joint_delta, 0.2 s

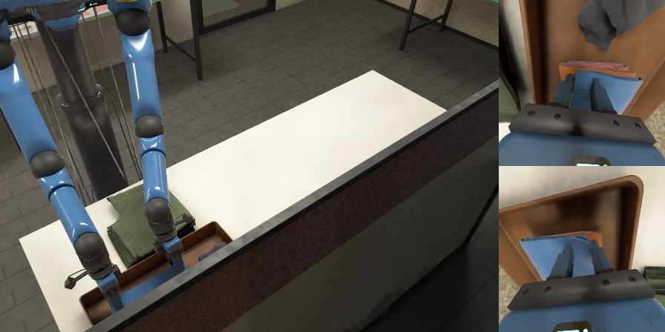R joints -5 34 51 0 -71 -92, 684 -163 63, 26 3 -97, -96 -11 -26, 35. L joints -19 35 50 -7 -72 -63, 658 48 62, 25 3 -97, 96 12 26, 35. Torso joints 756. Base. Camera 1447 -139 1246, -62 37 -69, 51 86 0

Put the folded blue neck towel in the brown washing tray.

R500508493501481500512 L501507494508483496512 B500500500
